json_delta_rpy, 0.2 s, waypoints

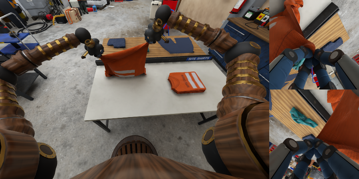R 862 -203 451, 62 1 -78, -2 100 0, 0, tips 0 -10 179, 8 0 183, -1 10 181, -12 2 181. L 864 246 364, 62 1 -79, -2 100 0, 3, tips 0 10 180, 14 -2 181, -1 -13 183, -6 -1 182. Base. Head -5 55. Camera 111 -6 836, 57 -5 -82, -9 -100 0

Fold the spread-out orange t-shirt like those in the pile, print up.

{"right": {"position": {"x": -35.7, "y": -0.6, "z": -33.5}, "rotation": {"roll": -0.2, "pitch": 4.1, "yaw": 0.0}, "thumb": {"thumb_x": 0.0, "thumb_y": 31.9, "thumb_z": -23.8}, "index": {"index_x": -50.6, "index_y": 0.1, "index_z": -41.8}, "middle": {"middle_x": 0.9, "middle_y": -45.7, "middle_z": -40.5}, "ring": {"ring_x": 47.5, "ring_y": -2.8, "ring_z": -39.8}}, "left": {"position": {"x": -32.7, "y": 0.2, "z": -33.6}, "rotation": {"roll": 0.3, "pitch": 4.0, "yaw": 0.0}, "grip": 0.00, "thumb": {"thumb_x": 0.0, "thumb_y": -33.8, "thumb_z": -24.7}, "index": {"index_x": -46.7, "index_y": 1.6, "index_z": -38.0}, "middle": {"middle_x": 0.8, "middle_y": 50.3, "middle_z": -43.8}, "ring": {"ring_x": 50.2, "ring_y": 1.1, "ring_z": -40.7}}, "base": {"forward": 0.1, "left": 0.0, "turn_left": 0.0}, "head": {"pan": -0.1, "tilt": 0.1}}
